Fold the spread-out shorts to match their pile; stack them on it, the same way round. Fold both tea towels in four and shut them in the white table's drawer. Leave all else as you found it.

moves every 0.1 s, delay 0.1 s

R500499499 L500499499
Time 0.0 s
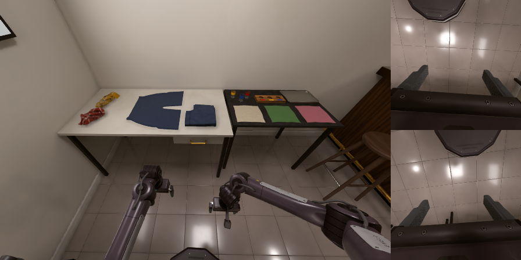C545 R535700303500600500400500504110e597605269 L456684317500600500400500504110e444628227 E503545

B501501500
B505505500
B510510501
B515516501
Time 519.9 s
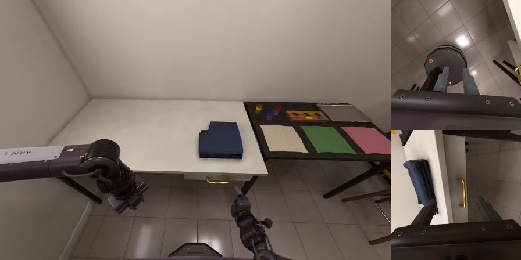C546 R550680313501559581499581441080e612605232 L446646292500600500564500577026e381549272 E500546

hold
hold
hold
hold
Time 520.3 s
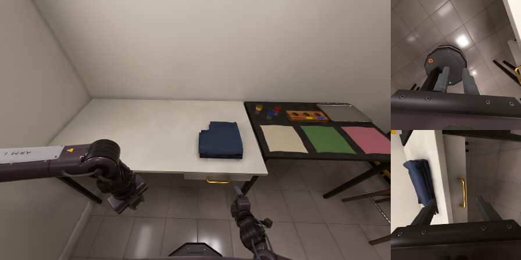C546 R550680313501559581499581441080e612605233 L446646292500600500564500577026e381549272 E500546

done
